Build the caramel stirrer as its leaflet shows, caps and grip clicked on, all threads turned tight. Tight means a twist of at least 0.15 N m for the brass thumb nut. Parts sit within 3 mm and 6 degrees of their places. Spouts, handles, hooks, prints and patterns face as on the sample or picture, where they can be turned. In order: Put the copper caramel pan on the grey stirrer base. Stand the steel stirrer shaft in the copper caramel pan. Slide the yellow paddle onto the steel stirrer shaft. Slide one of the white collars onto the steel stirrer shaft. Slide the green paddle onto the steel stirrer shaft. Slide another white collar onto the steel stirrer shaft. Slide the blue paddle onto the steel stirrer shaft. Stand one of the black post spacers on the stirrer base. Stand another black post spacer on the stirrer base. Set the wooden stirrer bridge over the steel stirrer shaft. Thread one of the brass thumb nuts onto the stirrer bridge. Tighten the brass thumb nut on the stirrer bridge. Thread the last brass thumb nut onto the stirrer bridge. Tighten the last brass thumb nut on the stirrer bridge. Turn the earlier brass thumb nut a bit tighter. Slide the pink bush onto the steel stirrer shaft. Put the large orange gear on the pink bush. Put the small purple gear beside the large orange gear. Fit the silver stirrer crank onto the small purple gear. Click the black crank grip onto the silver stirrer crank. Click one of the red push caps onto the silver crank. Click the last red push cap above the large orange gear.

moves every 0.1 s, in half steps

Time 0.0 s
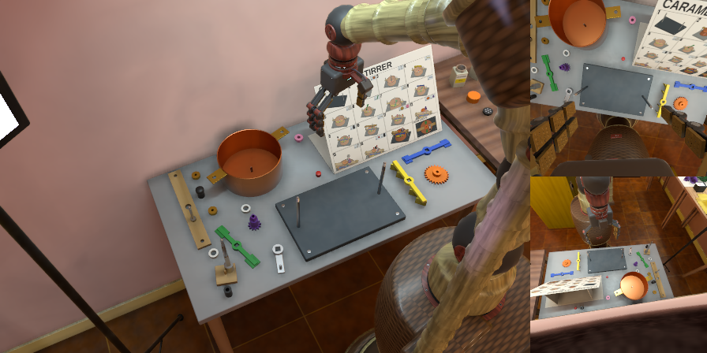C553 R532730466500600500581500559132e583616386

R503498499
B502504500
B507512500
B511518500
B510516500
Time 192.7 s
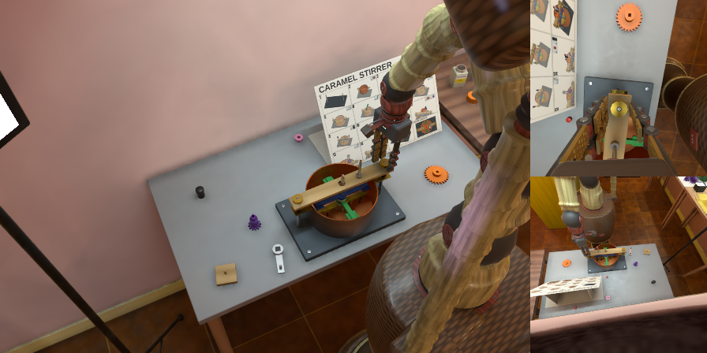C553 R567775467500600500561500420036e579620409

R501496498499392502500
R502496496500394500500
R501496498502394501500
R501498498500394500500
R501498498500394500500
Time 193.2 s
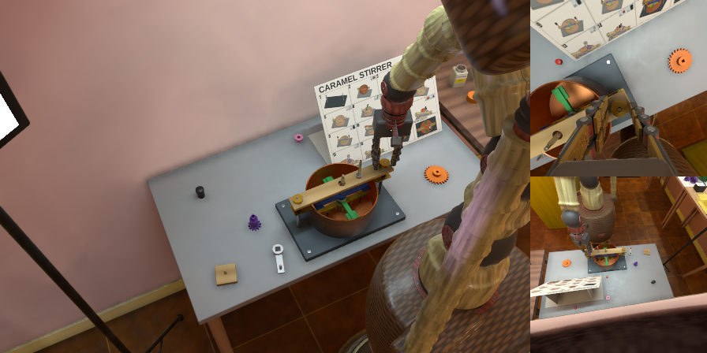C553 R567775467500600500600500508036e579620408

R501498498500394500500
R501498498500394500500
R501498498500394500500
R501498498500394500500
R502496496500394500500
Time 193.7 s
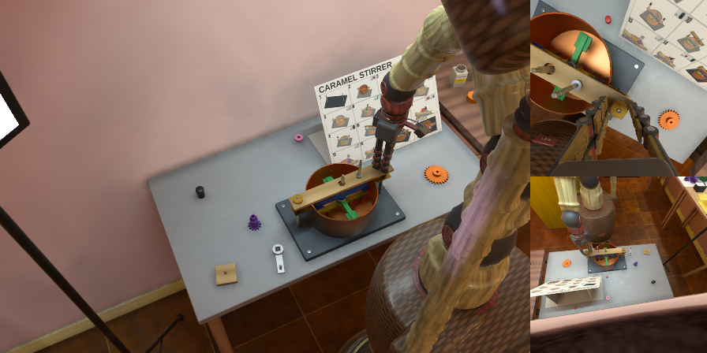C553 R567775467500600500548500588036e579620408

R501496498499394502500
R501498498499394502500
R501498498500394500500
R501496498502394501500
R501496498502396501486
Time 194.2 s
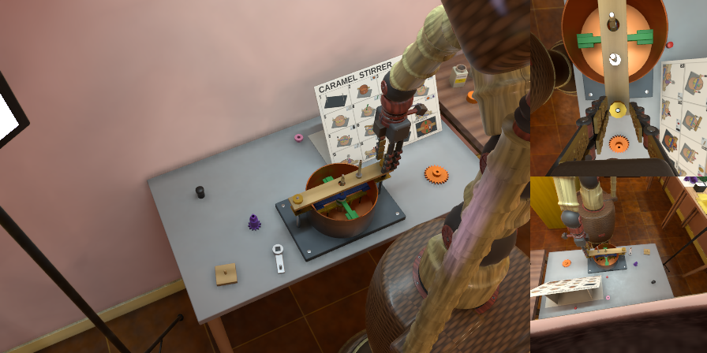C553 R566775467500600500453500588036e579620408

R501498498500416500500
R501498498500442500500
R501498498500468500500
hold
R501496498
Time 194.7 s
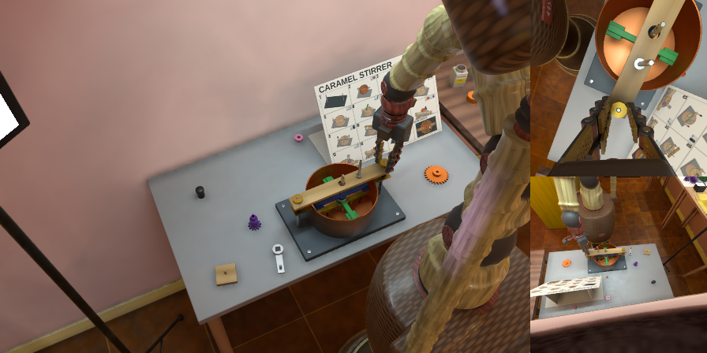C553 R567775467500600499423501564027e579620409

hold
hold
R498496499502522501493
R498496499502548501504
R498496499500576500500
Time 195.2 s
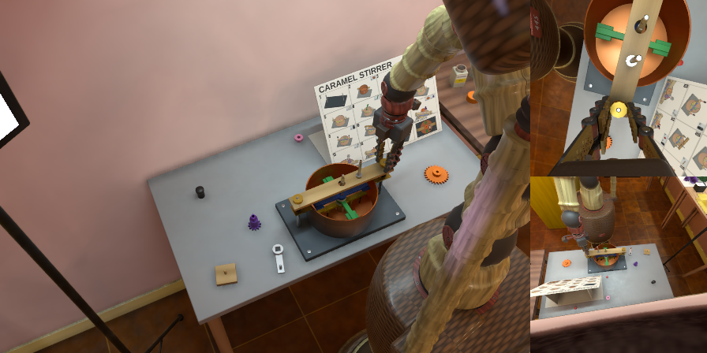C553 R567775467500600500435500576026e579620408

R498496499500596500500
R498496499500606500500
R498496499500608500500
R498496499500608500500
R499496497500608500500
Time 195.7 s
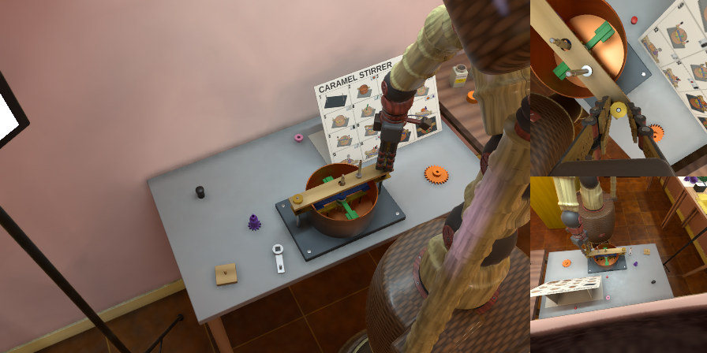C553 R567775467500600500533500594026e579620409

R499496497500608500500
R499496497500608500500
R499496497500608500500
R499496497500610500500
R499496497500610500500
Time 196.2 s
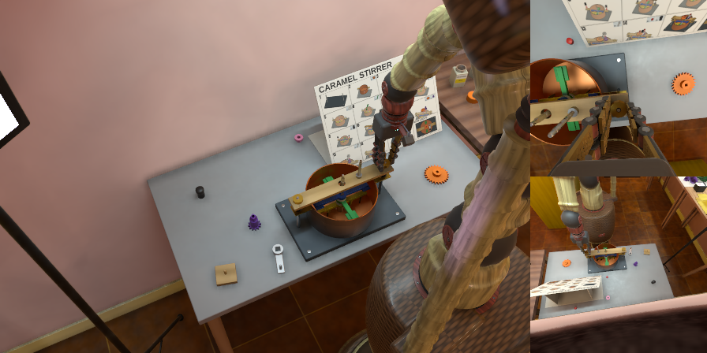C553 R567775467500600500597500523026e579620409

R499496497500608500500
R499496497500608500500
R499496497500608500500
R497496497500608500500
R497496497500608500500
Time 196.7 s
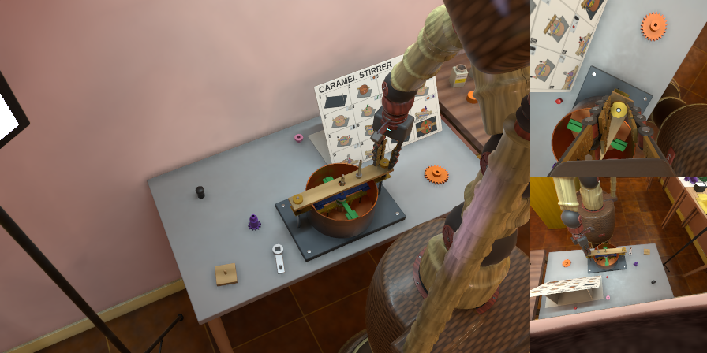C553 R567776467500600501573501431026e579620409

R497496497498608499500
R496496498498608499500
R496496498500610500500
R496496498500610500500
R496496498500608500500
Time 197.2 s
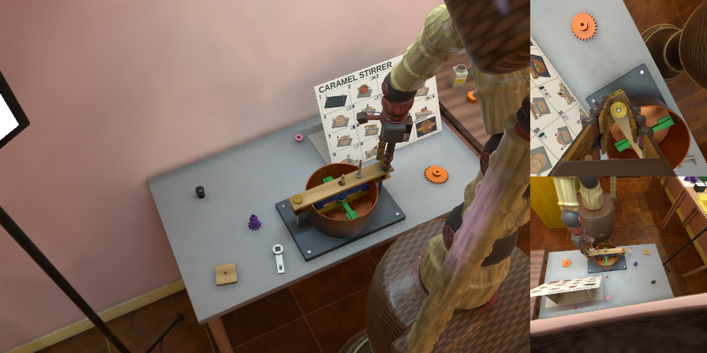C553 R567776467500600500491500400026e579620409

R496496498500608500500
R496496498500608500500
R496496498500604500510
R498496499500586500500
R498496499500562500500
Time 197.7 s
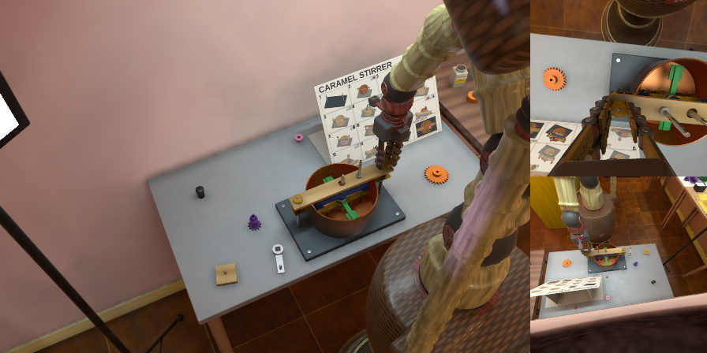C553 R567776467500600500412500452026e579620409

R498496499500534500500
hold
hold
hold
hold
hold
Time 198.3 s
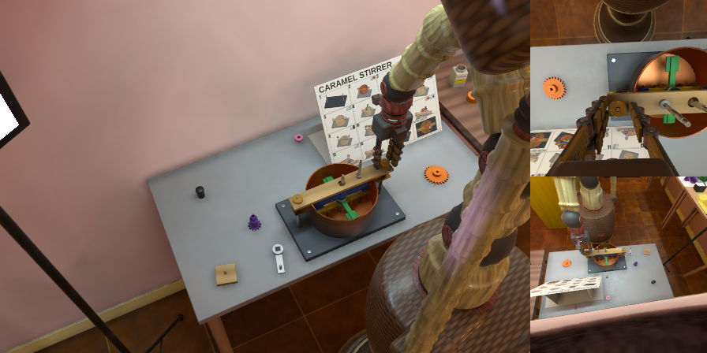C553 R567775467500600500408500460036e579620409

hold
R501498498500480500500
R501498498500454500500
R501498498500428500500
R501496498500408500500
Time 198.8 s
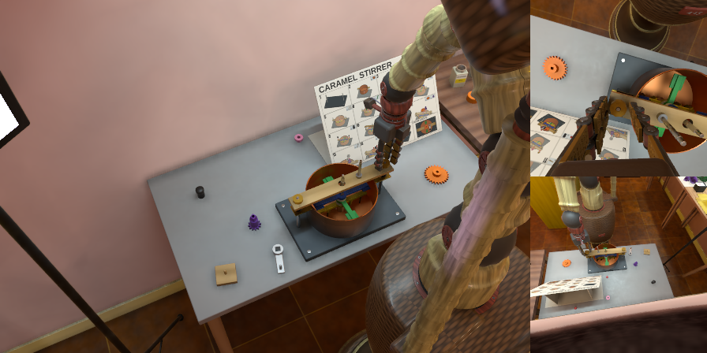C553 R567776467501600500431500428036e579620409

R501496498500398500500
R501496498499394502500
R501498498499394502500
R501498498500396500500
R501498498500396500500
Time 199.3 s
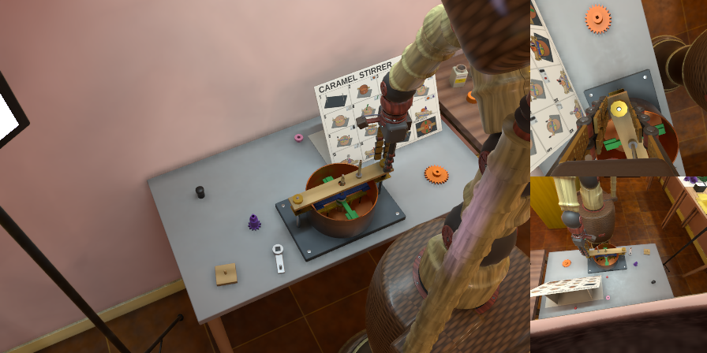C553 R567776467500600500522500402036e579620409

R501496498500396500500
R501496498500394500500
R501498498499394502500
R501498498499396502500
R501498498500396500500
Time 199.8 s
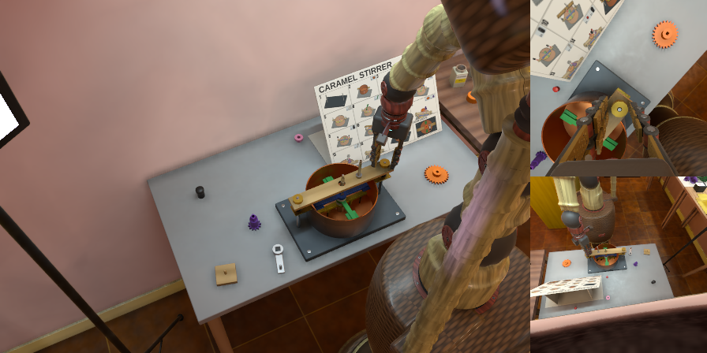C553 R567776467500600500589500455036e579620409

R501496498502396501500
R501496498500396500500
R501498498500394500500
R501498498500394500500
R501498498500396500500
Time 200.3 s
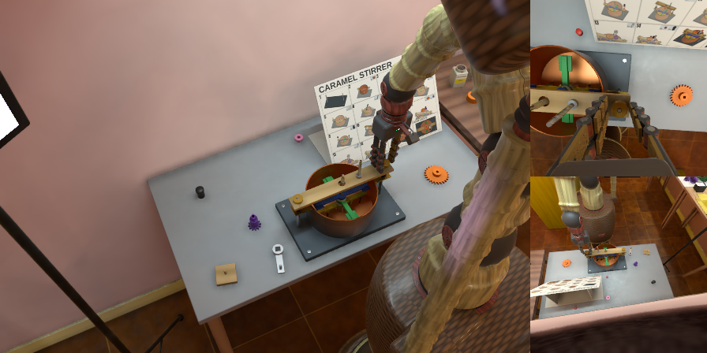C553 R567776467500600500581500558036e579620409

R501496498500396500500
R501496498499394502500
R501498498499394502500
R501498498500396500500
R502498496502396501500
